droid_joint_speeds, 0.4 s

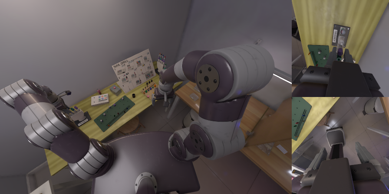R joints -9 -4 22 126 0 37 9, 317 -148 1115, 0 0 -100, 0 -100 0, 94. L joints 41 46 22 70 0 42 79, 421 508 973, -1 0 -100, 86 50 -1, 26. Torso joints 813. Base. Camera 12 -7 1675, 53 -8 -84, -14 -99 0

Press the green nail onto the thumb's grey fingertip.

[0.00, 0.00, 0.00, 0.00, 0.00, 0.00, 0.00, 0.00, 0.00, 0.00, 0.00, 0.00, 0.00, 0.01, 0.00, 0.72, 0.001, 0.000, 0.000, 0.000]
